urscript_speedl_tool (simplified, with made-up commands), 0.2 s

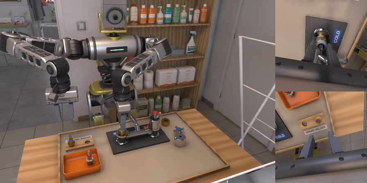R -276 442 653, 0 100 0, -97 0 -26, 36. L -54 485 673, 0 100 0, -27 0 96, 28. Base. Camera 1437, 1 44 90, 100 -2 0

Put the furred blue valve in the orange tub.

right: speedl(in_tool([0.001, -0.004, 0.000, 0.00, 0.00, 0.00]), a=5)
right: rq_move(172)
left: speedl(in_tool([-0.062, 0.020, -0.155, 0.00, 0.00, 0.00]), a=5)
left: rq_move(255)
set_base([0.000, 0.000, 0.00])
